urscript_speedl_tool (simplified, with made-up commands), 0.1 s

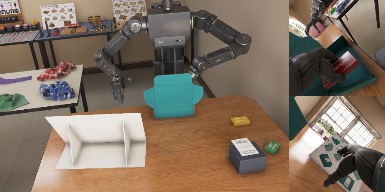R -182 765 1388, 9 82 -57, 12 -57 -81, 81, tips 13 -10 103, 17 89 104, 3 90 105, -11 90 102, -23 86 87. L 166 809 1511, 1 100 0, 99 -1 15, 36, tips 12 -10 104, 17 -59 106, 4 -59 105, -11 -59 102, -23 -59 92. Base. Camera 1666, -4 47 88, 100 8 0

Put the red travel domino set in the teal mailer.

right: speedl(in_tool([0.000, 0.000, 0.000, 0.00, 0.00, 0.00]), a=5)
right: rq_move(0)
right: set_thumb([0.000, 0.000, 0.000])
right: set_index([0.000, 0.000, 0.000])
right: set_middle([0.000, 0.000, 0.000])
right: set_ring([0.000, 0.000, 0.000])
right: set_little([0.000, 0.000, 0.000])
left: speedl(in_tool([0.000, 0.000, 0.000, 0.00, 0.00, 0.00]), a=5)
left: rq_move(188)
left: set_thumb([0.000, 0.000, 0.000])
left: set_index([0.000, 0.000, 0.000])
left: set_middle([0.000, 0.000, 0.000])
left: set_ring([0.000, 0.000, 0.000])
left: set_little([0.000, 0.000, 0.000])
set_base([0.000, 0.000, 0.00])
